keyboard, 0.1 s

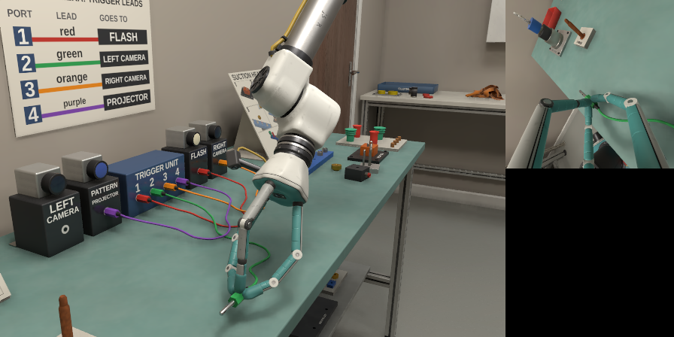R -15 325 540, -36 72 -60, 36 70 62, 2, tips 0 -2 194, 10 3 198, -10 3 198. Base. Camera 371, 0 28 96, 100 0 0

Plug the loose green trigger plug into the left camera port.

> a9 r9 w7 e4 z13 index 1 0 1 middle -1 0 1
